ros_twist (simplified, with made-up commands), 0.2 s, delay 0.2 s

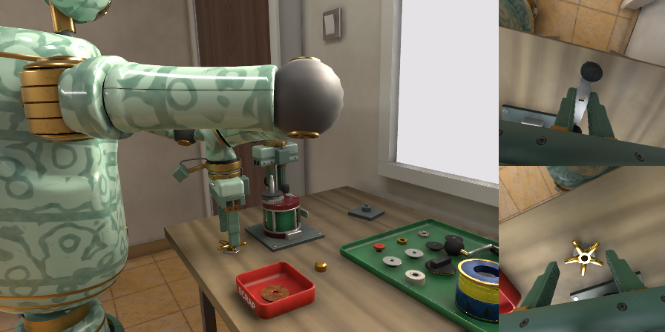R 344 -145 843, 1 0 -100, 14 99 0, 66. L 543 12 856, -1 0 -100, 100 2 -1, 17. Base. Camera 97 -799 1146, 40 88 -23, 90 -43 -6

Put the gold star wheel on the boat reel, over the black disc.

right_twist: {linear: {x: 0.006, y: -0.004, z: -0.037}, angular: {x: 0.00, y: 0.00, z: 0.00}}
right_gripper: {position: 0.066}
left_twist: {linear: {x: 0.000, y: 0.000, z: 0.000}, angular: {x: 0.00, y: 0.00, z: 0.00}}
left_gripper: {position: 0.000}
cmd_vel: {linear: {x: 0.000, y: 0.000}, angular: {z: 0.00}}
